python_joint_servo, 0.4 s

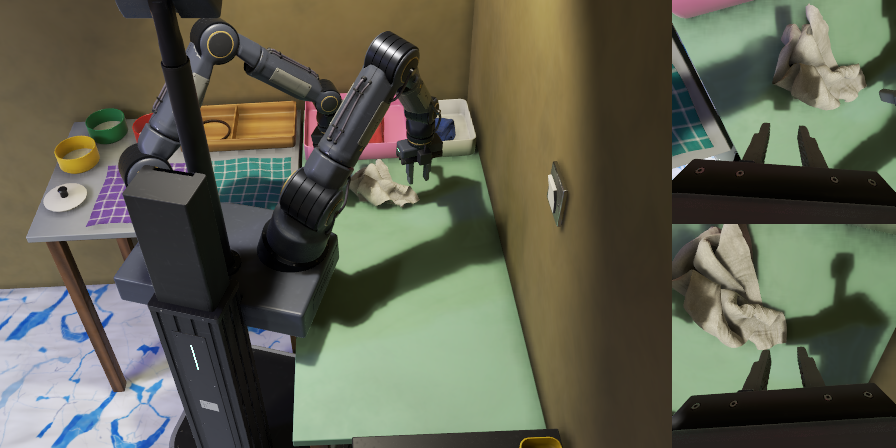R joints 12 34 -12 102 -17 38 -43, 443 -356 87, 2 2 -100, 56 -83 -1, 34. L joints -46 57 -1 89 -13 43 52, 388 -163 127, 2 -13 -99, -5 -99 13, 36. Torso joints 537. Base. Camera -1072 -673 1368, 69 25 -68, 29 -95 -6
right.servo_j([0.217, 0.596, -0.208, 1.780, -0.298, 0.655, -0.753])
right.gripper.move(0.034)
left.servo_j([-0.806, 0.999, -0.018, 1.548, -0.221, 0.747, 0.916])
left.gripper.move(0.036)
torso.move(0.537)
base.move(0.000, 0.000, 0.000)

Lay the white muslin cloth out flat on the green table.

right.servo_j([0.178, 0.639, -0.278, 1.768, -0.221, 0.633, -0.515])
base.move(0.000, 0.000, 0.001)
